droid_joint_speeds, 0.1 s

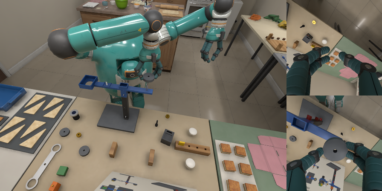R joints 122 39 -69 98 121 -97 0, 330 20 391, 0 0 -100, 1 100 0, 46, tips 0 -31 145, 12 32 146, -12 32 146. L joints 150 103 -108 116 116 -99 -49, 335 353 424, 21 1 -98, 0 100 1, 19, tips 0 19 145, 12 -18 147, -12 -17 146. Torso joints 486. Base. Camera 796 -199 805, -63 27 -73, 35 93 4

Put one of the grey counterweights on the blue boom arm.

[-0.10, 0.03, -0.03, 0.15, -0.09, 0.11, 0.06, 0.75, 0.000, 0.000, 0.000, 0.000, 0.000, 0.000, 0.000, 0.000, 0.000, 0.00, 0.03, 0.00, 0.00, -0.01, -0.01, -0.02, 0.85, 0.000, 0.000, 0.000, 0.000, 0.000, 0.000, 0.000, 0.000, 0.000, 0.000, 0.000, 0.000, 0.00]
